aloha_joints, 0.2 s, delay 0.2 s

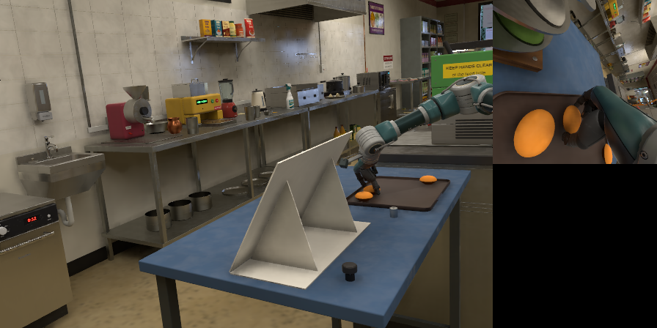R joints 106 58 -125 95 -126 81 -102, 554 -414 23, -24 -29 -93, 76 -65 0, 36, tips 15 11 124, 15 82 126, 7 44 74, -10 41 66, -21 39 60. Torso joints 634. Base. Camera 63 1018 440, 56 -80 -20, -83 -55 -9
[1.847, 1.014, -2.173, 1.662, -2.191, 1.412, -1.782, 0.38, 0.015, 0.011, 0.124, 0.015, 0.082, 0.126, 0.007, 0.044, 0.074, -0.010, 0.041, 0.066, -0.021, 0.039, 0.060, 0.634, 0.000, 0.000, 0.000]

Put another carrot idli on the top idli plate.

[1.848, 1.015, -2.174, 1.663, -2.191, 1.412, -1.782, 0.19, 0.015, 0.015, 0.124, 0.016, 0.077, 0.126, 0.007, 0.043, 0.071, -0.010, 0.041, 0.063, -0.021, 0.039, 0.058, 0.634, 0.000, 0.000, 0.000]
